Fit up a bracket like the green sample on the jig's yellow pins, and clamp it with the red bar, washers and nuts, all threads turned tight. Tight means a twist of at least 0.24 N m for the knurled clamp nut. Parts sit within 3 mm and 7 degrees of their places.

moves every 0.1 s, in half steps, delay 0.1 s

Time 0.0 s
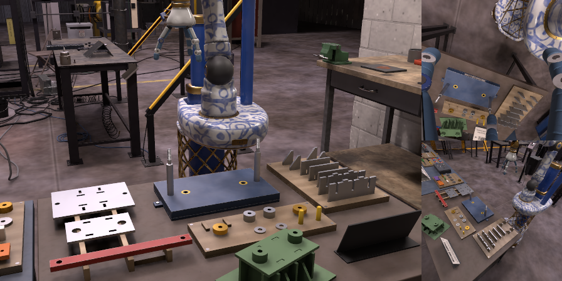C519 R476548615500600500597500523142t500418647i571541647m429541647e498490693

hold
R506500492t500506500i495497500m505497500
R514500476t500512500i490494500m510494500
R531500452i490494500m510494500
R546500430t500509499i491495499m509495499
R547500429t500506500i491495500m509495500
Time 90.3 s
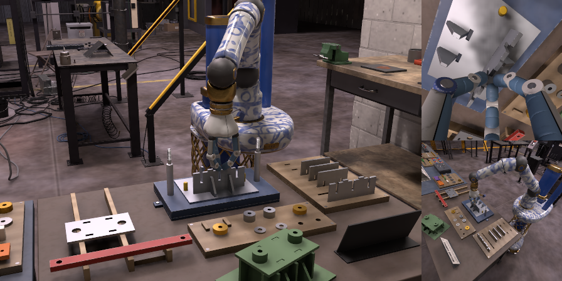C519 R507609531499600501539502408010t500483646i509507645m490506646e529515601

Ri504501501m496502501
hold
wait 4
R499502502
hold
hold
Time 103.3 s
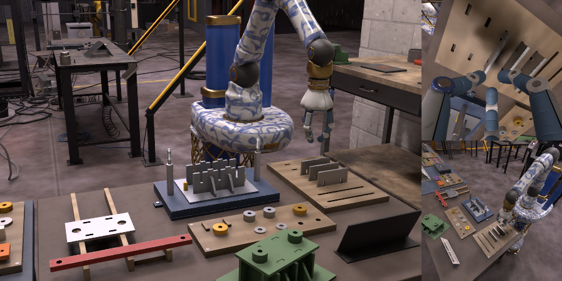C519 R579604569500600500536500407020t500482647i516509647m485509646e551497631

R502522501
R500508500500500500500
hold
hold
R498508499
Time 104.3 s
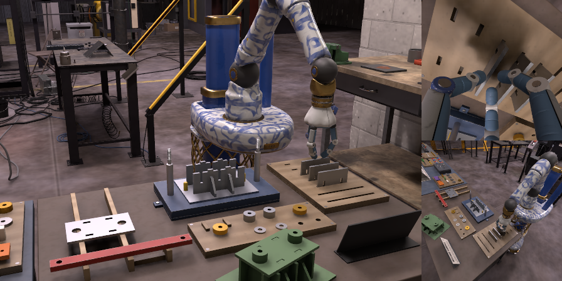C519 R581616569500600500536500407019t500482647i516509647m485509646e556501626

R500516500t500505500i495497500m504498500
Rt500505500i495497500m504498500
Rt500500499i499500500
Rt500499499m504497500
Rm504496500
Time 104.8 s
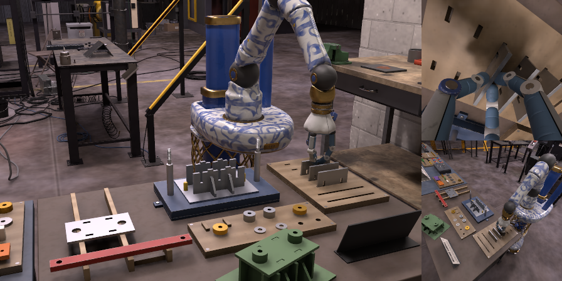C519 R581620570500600500535500407008t500487647i510507648m490507647e557502624

Rm504496500
Ri499498499m503497499
Rt500506497i492494495m507495495
Rt500512494i485491491m513491490
Rt500516491i481489487m518489486
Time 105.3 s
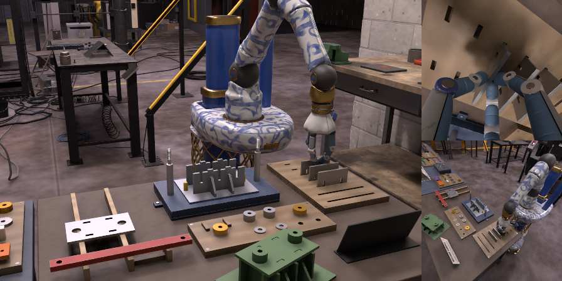C519 R581620569500600500536499407005t500485647i509505646m494504647e557502624

R500496500t500515492i483490489m516490488
R500486500i484491489m516490488
R500470500
R498450499500508500500
R496432498500516500500
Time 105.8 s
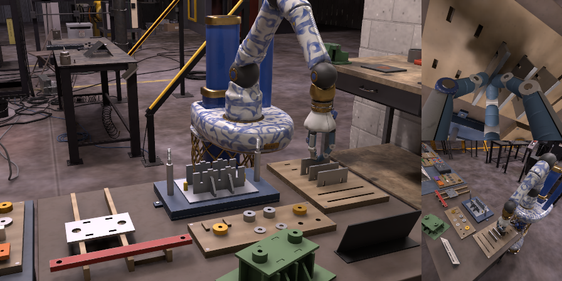C519 R581618569500600499536499407001t500487646i506504645m495503646e556501625

R489416495501526498500
R480404492501532498500
R466406488503538499500
R455416483502538501500
R445428477502538501500
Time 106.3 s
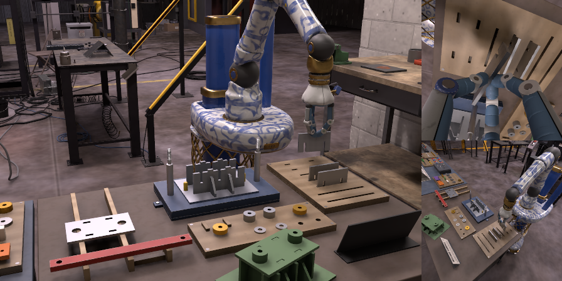C519 R577596568502600499512499401001t500487646i506504645m495503646e549495634

R435436473500538500500
R425446471503540499500
R417456470503538499500
R409466464502538501500
R401474461500538500500
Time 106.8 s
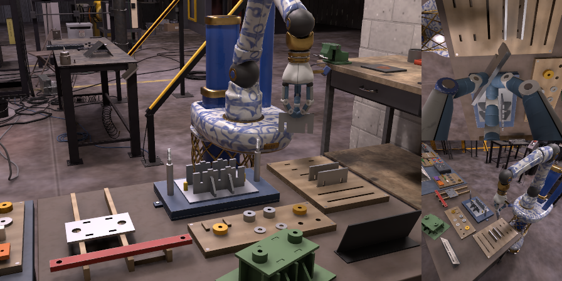C519 R559581561503600500477501403001t500487646i506504645m495503646e543493637

R398482460500536500500
R397490462502534501500
R397496462502534501500
R395498461500534500500
R395500461500534500500
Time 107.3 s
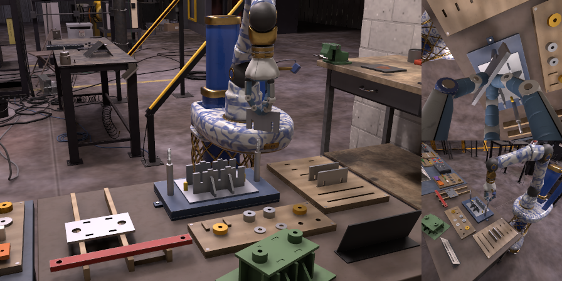C519 R533577551503600501447502415001t500487646i506504645m495503646e539496629

R395502461502534501500
R398508460502534501500
R399516460499536502500
R406526465499538502500
R415538469500538500500
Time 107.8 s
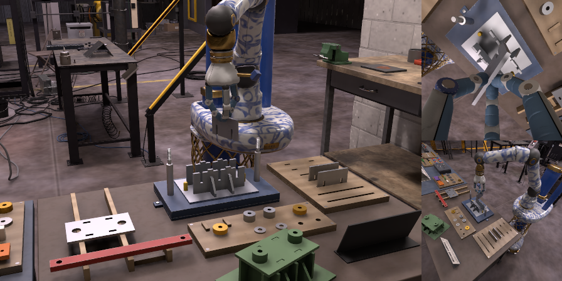C519 R506579540504600501423504436001t500487646i506504645m495503646e533504614

R433556474500536500500
R451566482500534500500
R475558492499524502500
R490544498499514502500
R500522500
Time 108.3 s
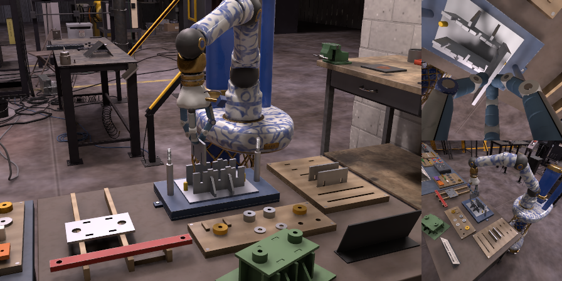C519 R490593534505600501408505462001t500487646i506504645m495503646e526514602

hold
R502498501500500500500
hold
hold
R500502500
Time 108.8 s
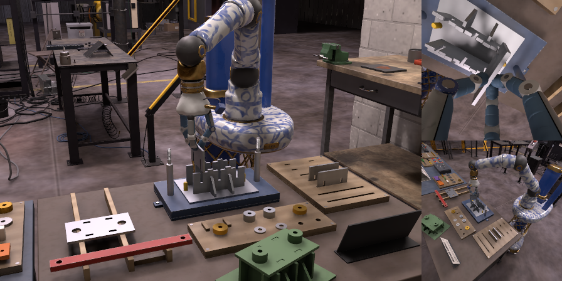C519 R490596534504600501407504465001t500487646i506504645m495503646e527514602

R500506500499498502500
R500508500
R500508500
R499510502
R499510502
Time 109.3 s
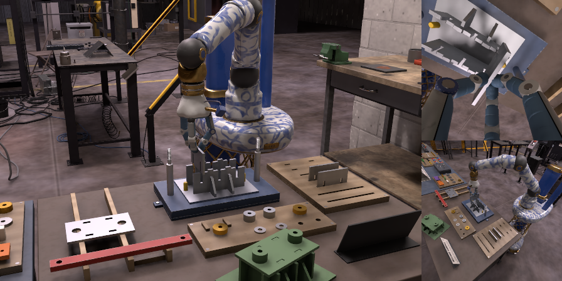C519 R490598534503600501407503464001t500487646i506504645m495503646e527515601

R500510500
R500510500
R500510500
R499510502e507506494
R500510500
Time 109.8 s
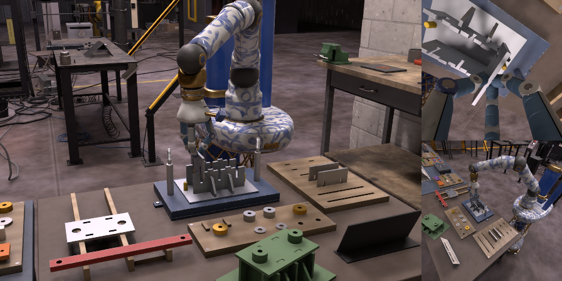C519 R490601534503600501407503464001t500487646i506504645m495503646e527516601

R500510500
R500508500
R499508502
R502510501
R500510500
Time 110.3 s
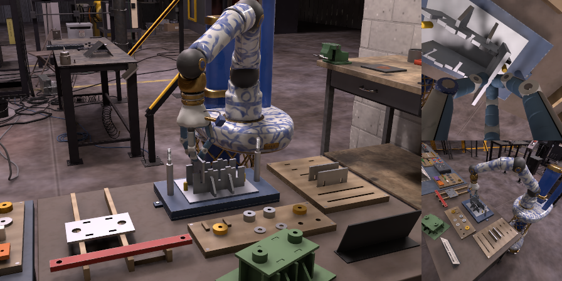C519 R490604534503600501407503464001t500487646i506504645m495503646e528517599

R500510500
R499510502
R499510502
R500508500
R500508500
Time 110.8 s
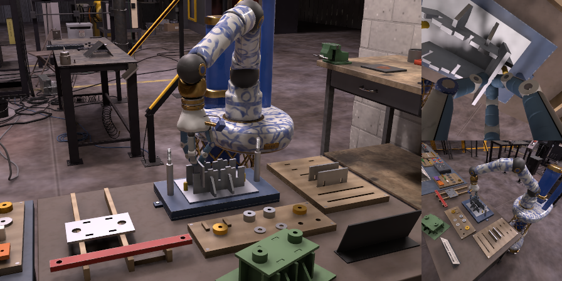C519 R490608534503600501407503464001t500487646i506504645m495503646e528518599

R500510500
R500510500
R500510500
R501510503
R501508503
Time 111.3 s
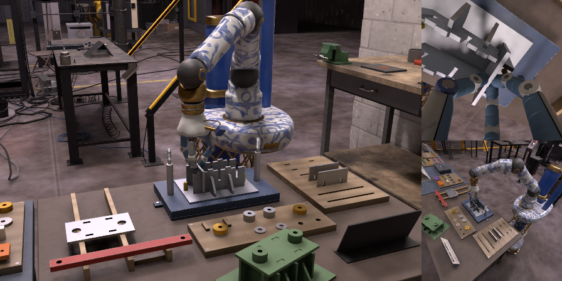C519 R490611533503600501407503464001t500487646i506504645m495503646e528519598

R500508500
R500506500
hold
hold
hold
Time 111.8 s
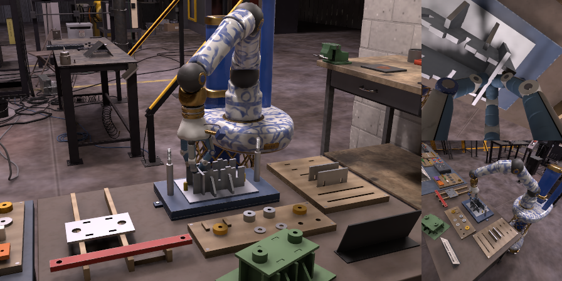C519 R490613534503600501407503464001t500487646i506504645m495503646e528520597

R500500500t500507496i492495495m508495494
R500498500t500501500i499500500m501500500
R500496500t500499500i501500500m499500500
R499494502t500499500i501501500m499501500
R499488502t500498499i502501499m498501499
R500480500t500498499i502501499m498501499
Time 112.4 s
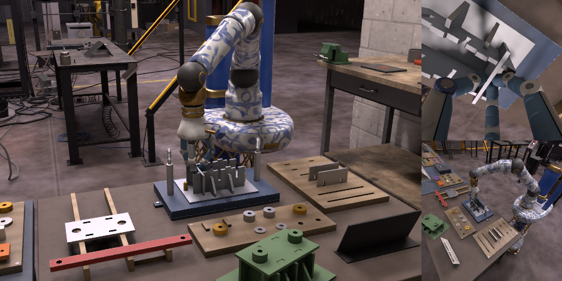C519 R490612534503600501407503464006t500484646i508505646m493505646e527519597

R500476500t500497500i503501500m497501500
R500476500i505502501m494503501
Rt500500501i505502502m494503501
R500494500i504502501
Rm497501500
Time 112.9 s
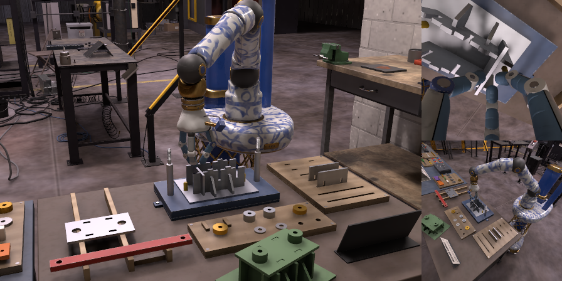C519 R490608534503600501407503464016t500482646i513507646m487508646e528518599

hold
R500498500i501501500
R503488499500494500500
R504472500500488500500t500499500m499501501
R517456501500480500500
R530448500500470500500i501500500
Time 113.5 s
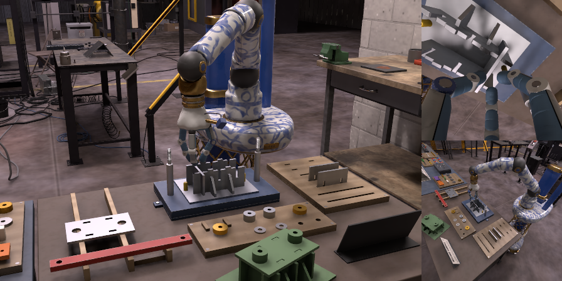C519 R490605534503600501408503460018t500483647i515509646m485508646e528517600

R555458499498466499500
R575474497497464501500
R591488501499462502500
R600496505500462500500
R601500512500464500500
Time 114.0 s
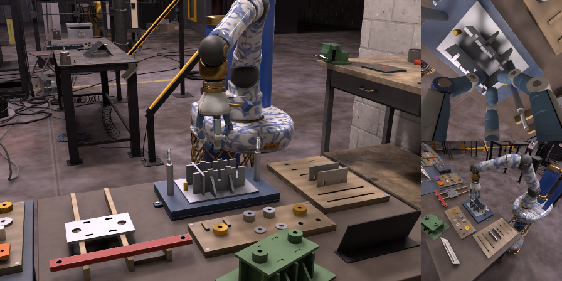C519 R506596534502600500425502434020t500482647i516509646m485509647e534510606

R600502515500464500500
R600502520500464500500
R599500522500462500500
R597500527500462500500
R598500530501464498500
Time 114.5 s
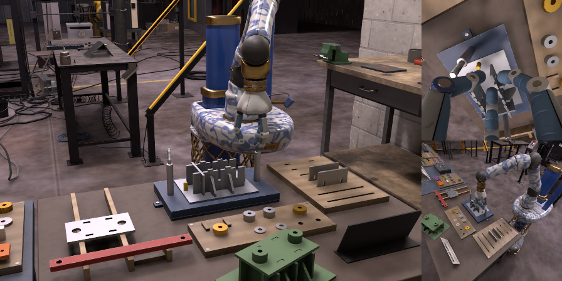C519 R532596538501600500451500413020t500482647i516509646m485509647e542505613

R597500532500464500500
R597500534500464500500
R595500537500462500500
R592502538500462500500
R591504538500464500500
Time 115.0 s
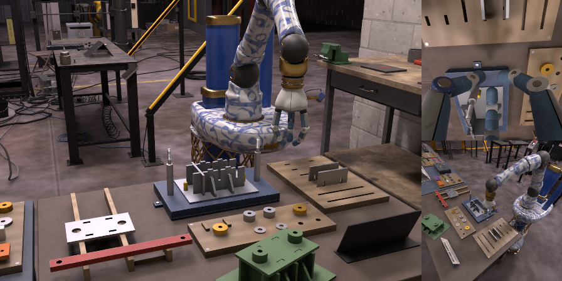C519 R557597547501600500483500402020t500482647i516509646m485509647e549502621

R588508539501464498500
R581516534500464500500
R570526529500464500500
R557540524500464500500
R540548519500466500500
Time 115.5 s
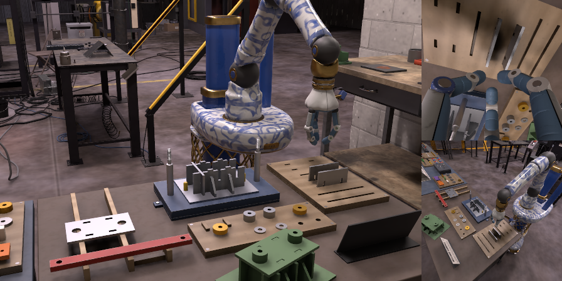C519 R579600556500600499516499401020t500482647i516509646m485509647e554501625

R523544512500474500500
R508534506501484498500
R502518501501492498500
R500506500
hold
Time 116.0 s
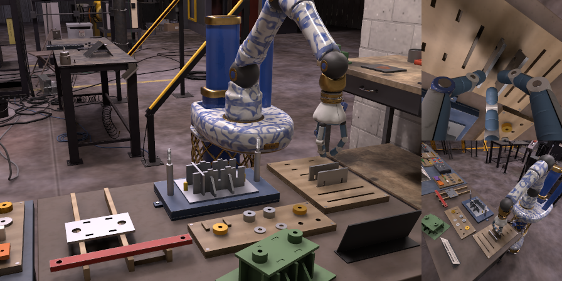C519 R585610559500600500536500407020t500482647i516509646m485509647e557504622

hold
R498510499
R500522500
R500534500
R500540500t500503500i498499501m503498500
